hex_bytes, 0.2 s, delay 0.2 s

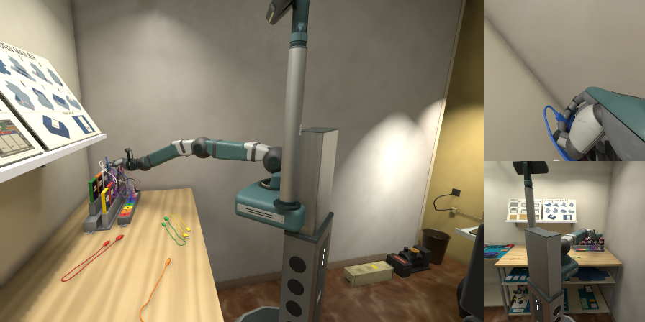R -718 300 1231, -94 19 -28, -28 2 96, 0, tips 21 36 107, 19 59 109, 6 45 63. Base. Camera 501, 1 20 98, 100 -3 0

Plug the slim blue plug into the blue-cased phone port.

800800800800800800FEB800800800800800800800800800800800800
